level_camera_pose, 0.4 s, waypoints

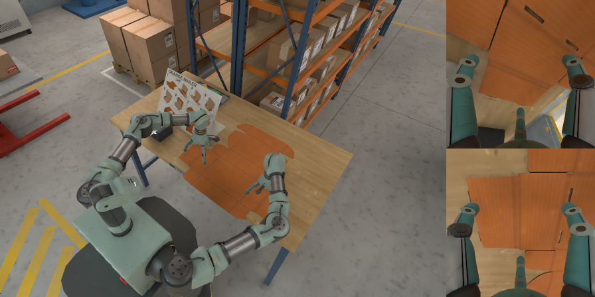R 214 1117 646, -7 99 -9, -36 6 93, 142, tips 0 -82 147, 71 41 147, -71 41 147. L -114 1117 914, -7 99 -9, 36 -6 -93, 142, tips 0 82 147, 71 -41 147, -71 -41 147. Base. Camera 1952, 1 76 64, 100 -1 0
R553779412493599491464506593142t500500500i500500500m500500500 L471779478493599491536494407142t500500500i500500500m500500500 B500500500

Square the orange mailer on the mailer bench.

R553784412494599491464506593142 L472784478493599492535495407142
